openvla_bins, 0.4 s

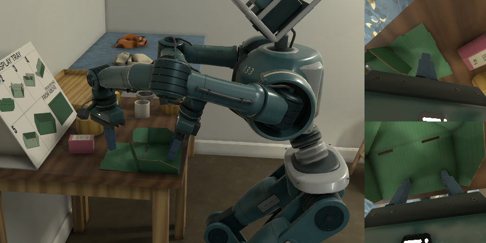R -31 87 1520, -39 84 36, 6 -37 93, 70. L -204 69 1459, 8 91 41, -64 -27 72, 0. Base. Camera 668, 3 -93 -37

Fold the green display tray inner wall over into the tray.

128 128 128 128 128 128 162 117 115 136 125 73 113 0 128 128 128
